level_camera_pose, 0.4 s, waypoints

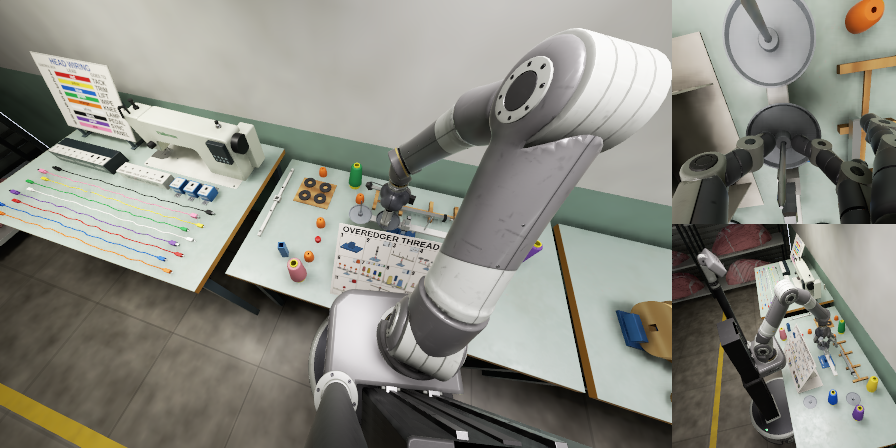R 202 720 462, 4 100 -2, 46 0 89, 17, tips 0 -22 175, 30 95 177, 0 18 177, -30 94 177. Base. Camera 1568, 0 86 51, 100 0 0
R550680366504600498546500589017t500500500i500500500m500500500r500500500 B500500500

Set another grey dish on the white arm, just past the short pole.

R557668363503600498547500588051t500484501i500524486m500518500r500521488
